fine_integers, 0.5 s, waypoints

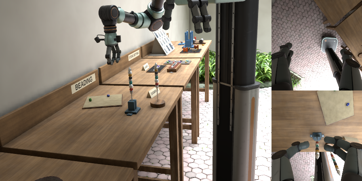R 328 -337 239, 0 0 -100, -67 -75 0, 35, tips 0 -27 130, 12 25 131, -12 25 131. L 412 361 448, 0 0 -100, 0 -100 0, 126, tips 0 75 145, 12 -74 147, -12 -74 147. Base. Camera 819 946 501, -41 -87 -28, -90 44 -7
32811,-33696,23915,29346,-11184,-8,3476,0,-2664,12991,1151,2519,13055,-1152,2525,13062,41219,36058,44832,-31408,2,32,12610,0,7515,14544,1151,-7408,14653,-1151,-7408,14653,0,0,0

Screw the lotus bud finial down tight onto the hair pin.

33559,-34458,23928,29534,-10669,-24,3521,0,-2740,13031,1151,2508,13064,-1151,2550,13081,41117,36151,44837,-31418,1,33,12610,0,7515,14544,1151,-7410,14652,-1152,-7410,14652,-4,6,0
